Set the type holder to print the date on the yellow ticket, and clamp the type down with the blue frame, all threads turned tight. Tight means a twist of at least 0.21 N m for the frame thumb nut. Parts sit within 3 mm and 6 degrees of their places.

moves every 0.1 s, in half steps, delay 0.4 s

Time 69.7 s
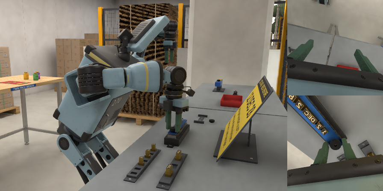C511 R530584498500600500576500435036e457531473 L540529664500600500534500594110e499490727

R500500500500390500500
R499500498501390502500
R499500498501390502500e500500500
R500500500500388500500
R501500502500402500500
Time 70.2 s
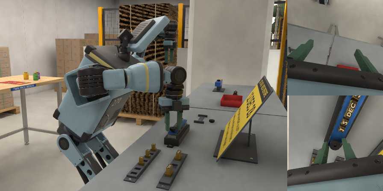C511 R531584498500600500594500534036e457533472 L540529664500600500534500594110e499490727

R500500500500424500500
R500500500500452500500
R500500500498478501500
hold
R500500500500500500500
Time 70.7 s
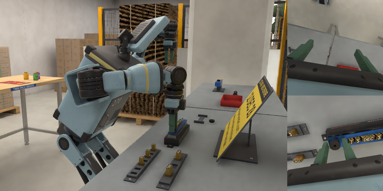C511 R531584498500600500525500597036e458534472 L540529664500600500534500594110e499490727

R500500500500502500479
hold
R500500500500500500500
hold
R500500500500524500500e498494501
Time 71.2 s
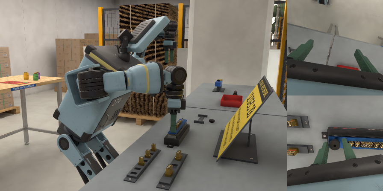C511 R531584498500600500509500600036e458535472 L540529664500600500534500594110e499490727

R500500500500570500500
R500500500502600499500
R500500500501608498500e501492502
R500500500499610498500
R500500500499610498500
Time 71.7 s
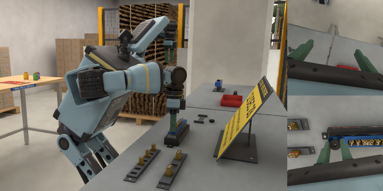C511 R530584497500600499524501597026e458534472 L540529664500600500534500594110e499490727

R500500500502610499500e498496501
R500500500501612498500
R500500500499612498500
R500500500499610498500e498494501
R500500500499610498500
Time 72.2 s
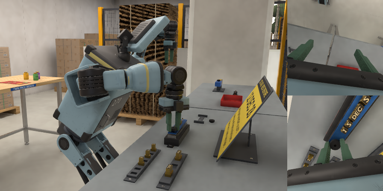C511 R531585497500600500596501530026e458533472 L540529664500600500534500594110e499490727

R500500500499610498500e496490501
R500500500499610498500
R500500500499612498500
R498500501499612498500e496492501
R498500501499610498500
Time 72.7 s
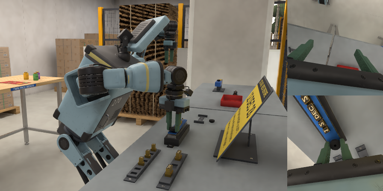C511 R531585497500600500573500432026e458532473 L540529664500600500534500594110e499490727

R498500501500610500500
R498500501500610500500e501492502
R499500502500610500500
R499500502500610500500
R499500502500612500500e501494502
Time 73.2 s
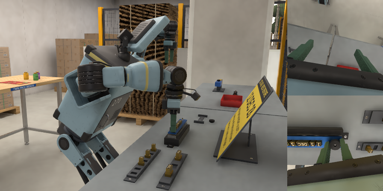C511 R531585497500600500477500403026e457530473 L540529664500600500534500594110e499490727

R499500502502610499500
R499500502502610499500e499490502
R499500502499610498500
R501500502499598498500
R501500502502576499500
